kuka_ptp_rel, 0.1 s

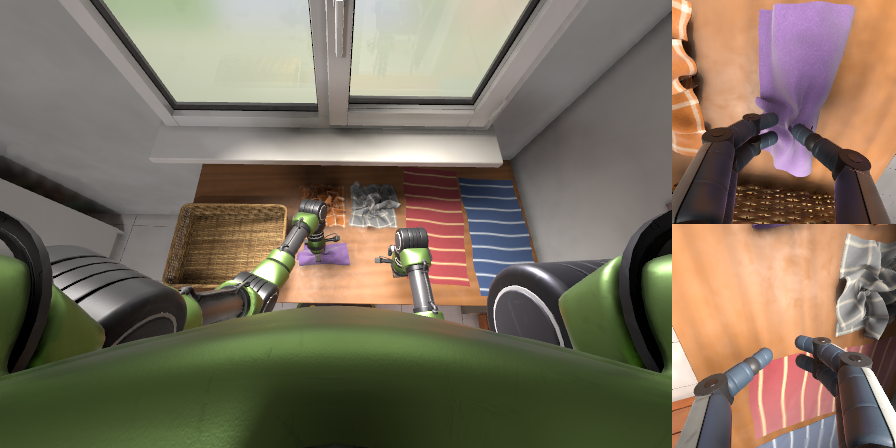R joints -3 -24 108 1 -106 3, 298 -211 122, 30 0 -95, 95 -1 30, 24, tips 0 -21 146, 12 20 147, -12 20 147. L joints -23 4 68 18 -108 26, 355 69 50, 0 0 -100, -100 -6 0, 14, tips 0 17 145, 12 -14 146, -12 -13 146. Torso joints 798. Base. Head 0 69. Camera 88 -1 1027, 36 0 -93, 0 -100 0

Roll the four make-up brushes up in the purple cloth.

R: GRIP(24.4)
L: PTP_REL {A1 0.06, A2 0.39, A3 -0.33, A4 -0.03, A5 -0.07, A6 -0.04}
L: GRIP(26.5)
